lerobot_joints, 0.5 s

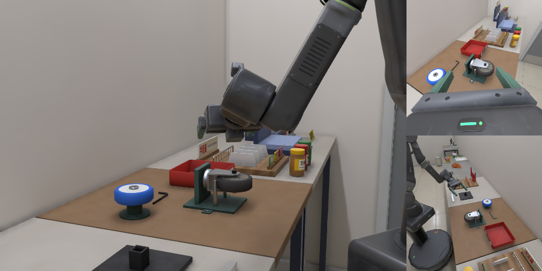R joints -61 30 122 -86 63 -33, 427 244 228, 85 -29 -43, -32 -95 1, 102. Torso joints 505. Base. Camera -367 689 375, 88 -43 -17, -44 -90 -1
{"j1.pos": -60.9, "j2.pos": 29.6, "j3.pos": 121.8, "j4.pos": -85.8, "j5.pos": 62.7, "j6.pos": -32.6, "grip.pos": 93, "t1.pos": 505.3, "forward.pos": 0.0, "left.pos": 0.0, "turn_left.pos": 0.0}

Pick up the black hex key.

{"j1.pos": -48.5, "j2.pos": 44.1, "j3.pos": 83.4, "j4.pos": -45.5, "j5.pos": 70.3, "j6.pos": -67.1, "grip.pos": 31, "t1.pos": 505.3, "forward.pos": 0.0, "left.pos": 0.1, "turn_left.pos": 0.0}
